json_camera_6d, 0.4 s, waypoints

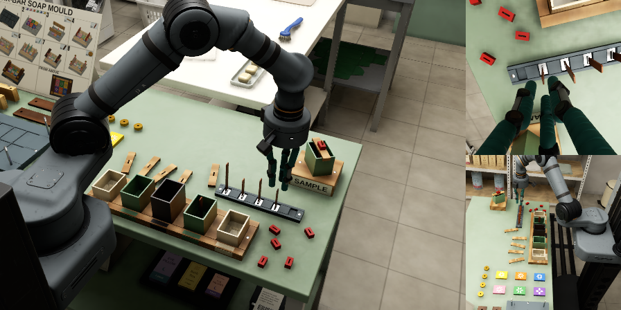R 113 63 1121, -2 77 64, -99 5 -10, 21. Base. Camera 847, 3 -77 -63
{"arm": {"position": [0.113, 0.063, 1.121], "rotation": [0.114, 0.634, -0.765, -0.993, 0.054, -0.103], "gripper": 0.021}, "base": [0.000, 0.000, 0.000]}

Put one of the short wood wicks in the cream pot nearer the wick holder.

{"arm": {"position": [0.111, 0.087, 1.138], "rotation": [0.122, 0.633, -0.764, -0.992, 0.058, -0.110], "gripper": 0.022}, "base": [0.000, 0.000, 0.000]}
